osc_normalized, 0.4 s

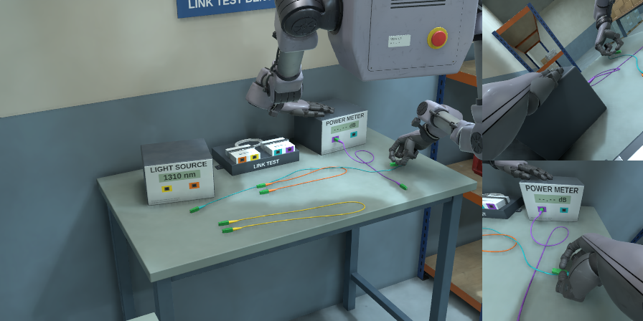R 329 -182 21, -9 50 -86, 100 0 -10, 0, tips 15 37 108, 22 55 109, 5 44 67, -12 42 58, -27 39 54. L 572 34 75, 3 -41 -91, -3 91 -41, 30, tips 55 -104 75, 30 -143 97, 5 -154 102, -20 -144 98, -44 -122 85. Base. Camera -1243 591 789, 90 -16 -40, -18 -98 -3

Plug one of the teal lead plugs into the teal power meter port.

[0.119, 0.049, -0.017, 0.000, 0.000, 0.000, 1.00, 0.000, 0.000, 0.000, 0.000, 0.000, 0.000, 0.000, 0.000, 0.000, 0.000, 0.000, 0.000, 0.000, 0.000, 0.000, 0.000, 0.000, 0.000, 0.000, 0.000, 0.000, 0.70, 0.000, 0.000, 0.000, 0.000, 0.000, 0.000, 0.000, -0.009, -0.006, 0.000, -0.010, -0.005, 0.000, 0.000, 0.000, 0.000, 0.000, 0.000]
